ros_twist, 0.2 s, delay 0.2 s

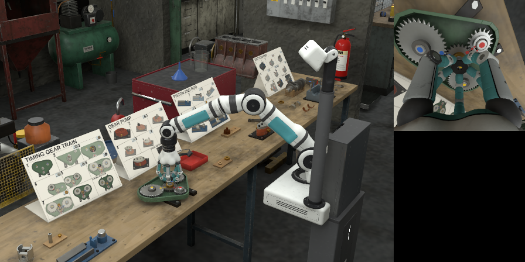R 613 315 88, -1 0 -100, 5 100 0, 31, tips 0 -23 146, 23 -7 145, 14 19 146, -14 19 145, -21 -8 146. Base. Camera -727 1859 1247, 55 -72 -41, -79 -61 0

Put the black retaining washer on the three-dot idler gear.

twist: {linear: {x: 0.001, y: 0.000, z: -0.013}, angular: {x: 0.00, y: 0.00, z: 0.00}}
gripper: {position: 0.016}
thumb: {thumb_x: 0.000, thumb_y: 0.000, thumb_z: 0.000}
index: {index_x: 0.000, index_y: 0.000, index_z: 0.000}
middle: {middle_x: 0.000, middle_y: 0.000, middle_z: 0.000}
ring: {ring_x: 0.000, ring_y: 0.000, ring_z: 0.000}
little: {little_x: 0.000, little_y: 0.000, little_z: 0.000}
cmd_vel: {linear: {x: 0.000, y: 0.000}, angular: {z: 0.00}}
